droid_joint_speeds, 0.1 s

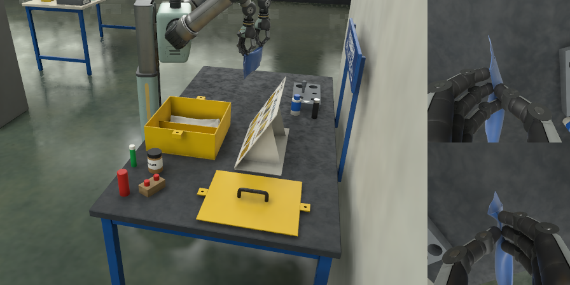R joints 133 18 -111 112 -69 35 38, 443 -50 239, -1 -1 -100, -82 58 0, 0, tips 0 -6 145, 23 8 145, 0 10 148, -23 9 145. L joints 130 18 -119 93 -73 36 -55, 552 106 243, 1 0 -100, 82 -58 1, 0, tips 0 3 145, 23 -19 146, 0 -14 149, -23 1 145. Torso joints 666. Base. Camera 155 -2252 912, 4 87 -49, 100 -4 1

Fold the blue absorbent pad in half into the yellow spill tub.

[0.10, -0.01, 0.21, 0.13, -0.05, 0.12, 0.50, 1.00, 0.000, 0.000, 0.000, 0.000, 0.000, 0.000, 0.000, 0.000, 0.000, 0.000, 0.000, 0.000, 0.31, -0.04, -0.26, 0.12, 0.25, 0.25, -0.18, 1.00, 0.000, 0.000, 0.000, 0.000, 0.000, 0.000, 0.000, 0.000, 0.000, 0.000, 0.000, 0.000, -0.007, 0.000, 0.000, 0.00]
